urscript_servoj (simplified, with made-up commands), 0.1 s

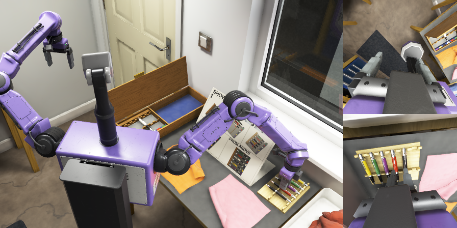R joints 141 35 -63 92 44 -54 50, 238 -688 79, 0 2 -100, -83 56 1, 21. L joints 155 53 50 84 -2 -141 79, 464 360 424, -1 0 -100, 0 -100 0, 94. Torso joints 724. Base. Camera -761 -372 1309, 74 13 -66, 18 -98 0
right: servoj([2.4693, 0.6117, -1.1073, 1.6038, 0.7707, -0.9448, 0.8671])
right: rq_move(198)
left: servoj([2.6995, 0.9183, 0.8707, 1.4651, -0.0266, -2.4685, 1.3716])
left: rq_move(0)
set_torso([0.724])
set_base([0.000, 0.000, 0.0000])

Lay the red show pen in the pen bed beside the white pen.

right: servoj([2.4204, 0.6578, -1.0690, 1.5388, 0.7749, -0.9316, 0.9357])
left: servoj([2.6993, 0.9203, 0.8701, 1.4657, -0.0277, -2.4692, 1.3709])
set_base([0.000, 0.000, 0.0004])
